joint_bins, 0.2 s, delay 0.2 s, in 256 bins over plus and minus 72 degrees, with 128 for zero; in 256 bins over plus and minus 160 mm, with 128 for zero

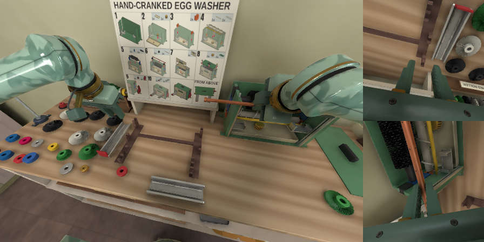R joints 101 46 -74 128 89 -114 24, 555 -167 214, 72 1 -69, -69 0 -72, 10. L joints 99 69 -68 128 125 -118 97, 466 301 172, 28 0 -96, -1 100 0, 31. Torso joints 219. Base. Head 11 45. Camera 200 15 455, 69 13 -71, 19 -98 0

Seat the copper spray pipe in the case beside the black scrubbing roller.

125 134 134 119 124 140 108 0 128 128 128 128 128 128 128 71 128 128 128 128 128 128
